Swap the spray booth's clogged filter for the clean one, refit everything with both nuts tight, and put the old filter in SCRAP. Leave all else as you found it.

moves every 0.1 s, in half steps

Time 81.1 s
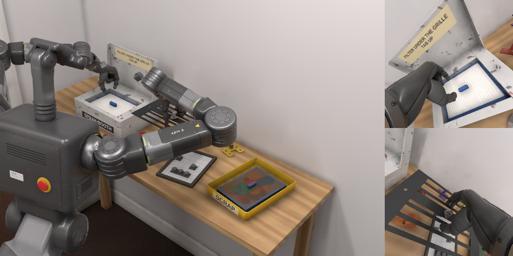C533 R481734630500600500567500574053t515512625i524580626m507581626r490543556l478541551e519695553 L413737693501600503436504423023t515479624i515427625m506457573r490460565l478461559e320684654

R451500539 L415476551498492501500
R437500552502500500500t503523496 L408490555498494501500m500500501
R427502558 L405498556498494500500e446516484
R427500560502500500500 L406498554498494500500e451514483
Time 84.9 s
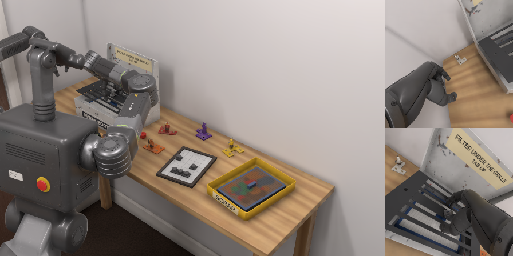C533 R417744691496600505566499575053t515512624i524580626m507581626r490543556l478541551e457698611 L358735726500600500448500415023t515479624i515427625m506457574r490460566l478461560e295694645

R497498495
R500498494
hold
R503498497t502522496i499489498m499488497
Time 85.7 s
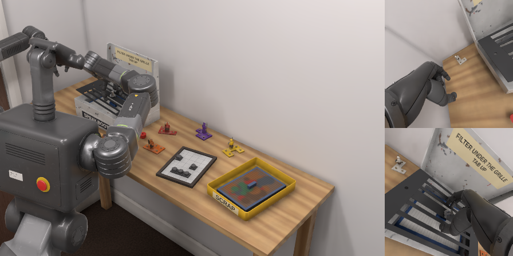C533 R417745691496600505566499575053t516512624i524580625m506580625r490543556l478541551e457698611 L358735726500600500448500415023t515479624i515427625m506457574r490460566l478461560e295694645

hold
R501500496
R500506498499500498500
R500508498497502497500
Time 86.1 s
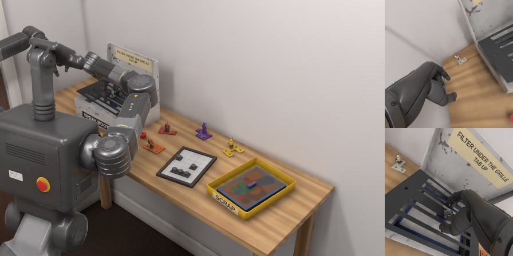C533 R417746691497600504566499575053t516512624i524580625m506580625r490543556l478541551e457698611 L358735726500600500448500415023t515479624i515427625m506457574r490460566l478461560e295694645

R500506498
R501504496499500498500
R499502496
R499500496
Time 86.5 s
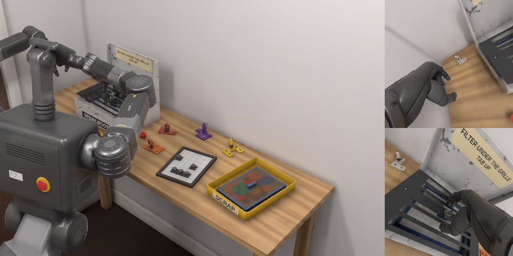C533 R417747691499600503567499575053t516512624i524580625m506580625r490543556l478541551e455699612 L358735726500600500448500415023t515479624i515427625m506457574r490460566l478461560e295694645

R501500496498500500500
R500504498499500498500
R500506498499500498500
R500508498499500498500
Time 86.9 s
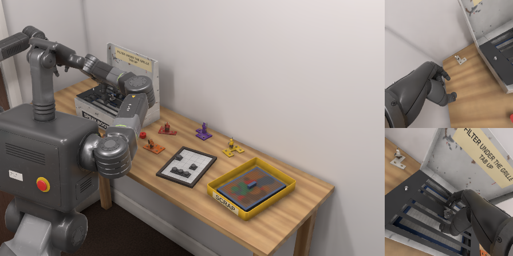C533 R417749691500600502566499575053t516512624i524580625m506580625r490543556l478541551e454699612 L358735726500600500448500415023t515479624i515427625m506457574r490460566l478461560e295694645

R501508496497500497500
R501504496
hold
hold
R500500498t500517498i499492499m500491498
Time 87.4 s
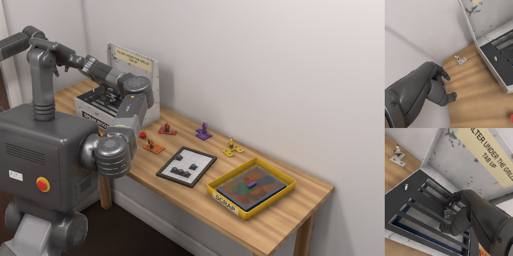C533 R417750691501600500566499575053t516512624i524580625m506580625r490543556l478541551e453700612 L358735726500600500448500415023t515479624i515427625m506457574r490460566l478461560e295694645

Rt500506500i500497500m500497500
R501498496t500499500i500501500m500501500
R501496496t500499500i500501500m500501500
Rt500499500i500502500m500502500
Rt500498500i500502500m500502500
Rm500502500
Rm500502500
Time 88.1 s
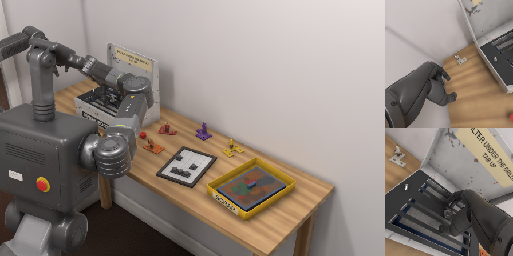C533 R417750691501600500566499575060t516509624i524584625m506583625r490543556l478541551e453700612 L358735726500600500448500415023t515479624i515427625m506457574r490460566l478461560e295694645

Rm500502500
R502494499
R502478499
R501460496500498500500m500502500
R499448489500486500500m500500499r500499502l500499502
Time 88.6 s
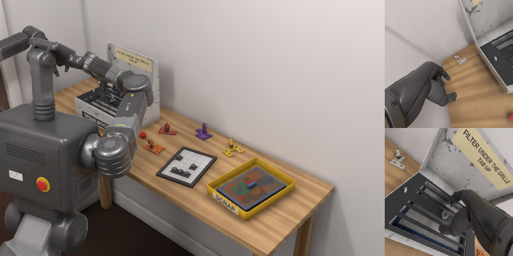C533 R417745691502600500565499576061t516508624i524584625m506585625r490543556l478541551e453698612 L358735726500600499448500415023t515479624i515427625m506457574r490460566l478461560e295694645

R498448483500474500500t500501500m500499500r500498506l500498505
R496462468500466500500r500499504l500499504
R492478450500462500500r500498504
R489490437500462502500t499501500r500499505l501500502
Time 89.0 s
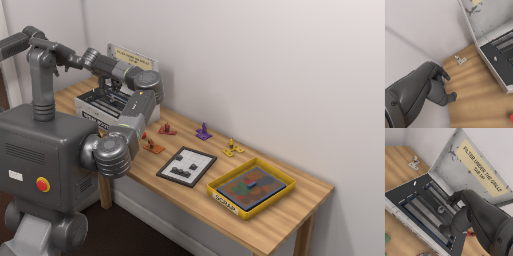C533 R415739685502600501548499588060t516509624i524584625m506584625r490541561l478540555e463693609 L358735726500600500448500415023t515479624i515427625m506457574r490460566l478461560e295694645

R489496431500462502500
R487498431500462502500r500501503l500500502e557508479
R489498431498462500500l500500502
R489498431498462500500r500500501
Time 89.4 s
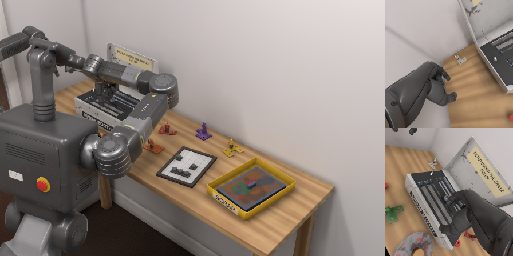C533 R413739669501600501518499598059t515509624i524584625m506584625r490540566l478540558e475694605 L358735726500600500448500415023t515479624i515427625m506457574r490460566l478461560e295694645

R487498431500460502500
R487498431500462502500l501500501
R489498431498462500500
R488502435498462500500l500499501
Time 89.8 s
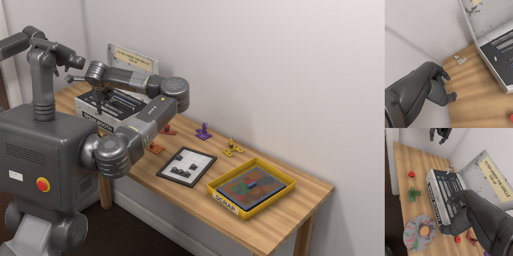C533 R410739655501600501490499600059t515509624i524584625m506584625r490540566l479540559e485695600 L358735726500600500448500415023t515479624i515427625m506457574r490460566l478461560e295694645

R490508442498462501500
R492518450500462502500
R493528461500462502500
R496542474500462500500
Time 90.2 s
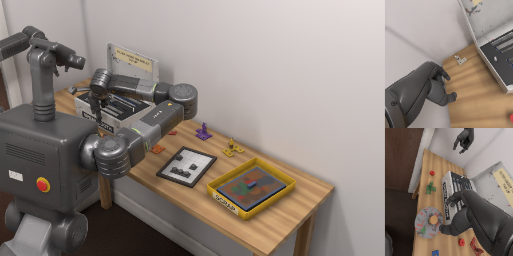C533 R408743647500600501467499594059t515509624i524584625m506584625r490540566l478539560e491699596 L358735726500600500448500415023t515479624i515427625m506457574r490460566l478461560e295694645

R498550485498464500500
R500546492500470500500
R501536496500478502500
R502520499500488502500
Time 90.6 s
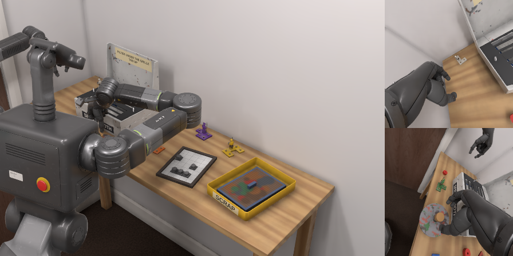C533 R408753645500600500446500584059t515510624i524584625m506584625r490540566l478539560e494706594 L358735726500600500448500415023t515479624i515427625m506457574r490460566l478461560e295694645

R500504498500496500500
hold
hold
hold
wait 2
